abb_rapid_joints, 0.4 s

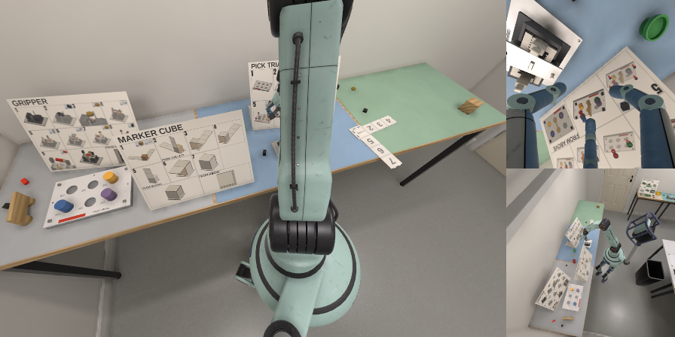R joints 67 23 117 25 17 -51, 189 -480 145, 15 -32 -94, 77 -56 31, 71, tips 0 -49 147, 34 20 147, -36 21 147. Torso joints 274. Base. Head -63 57. Camera 4 148 708, 25 -48 -84, -89 -46 0
MoveAbsJ [67.1,23.4,116.8,25.3,17.4,-50.8], vmax, fine, tool0;
g_MoveTo 71.1;
Set_thumb [0.0,-49.2,146.8];
Set_index [34.4,20.1,146.5];
Set_middle [-36.1,20.7,146.9];
Set_torso [273.5];
Set_base [0.0,0.0,0.0];
Set_head [-62.9,57.3];

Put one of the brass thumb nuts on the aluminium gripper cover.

MoveAbsJ [57.6,24.3,113.9,35.5,12.0,-92.4], vmax, fine, tool0;
g_MoveTo 42.0;
Set_thumb [0.0,-30.9,146.9];
Set_index [24.5,13.7,146.6];
Set_middle [-24.6,14.1,147.0];
Set_base [0.0,0.1,0.0];
Set_head [-62.8,57.3];
